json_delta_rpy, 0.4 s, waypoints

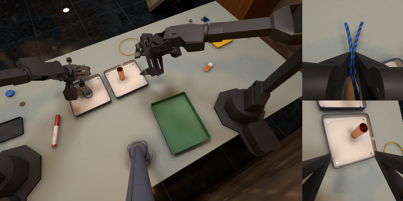R 308 -90 950, 33 41 -85, 93 2 37, 66. L 422 180 844, 53 -8 -85, -17 -99 -1, 7. Camera -99 -18 1448, 43 -13 -89, -28 -96 0

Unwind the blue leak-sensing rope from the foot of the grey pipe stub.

{"left": {"position": {"x": -27.3, "y": -14.6, "z": 143.6}, "rotation": {"roll": -0.7, "pitch": -1.1, "yaw": 1.0}, "grip": 0.04}}
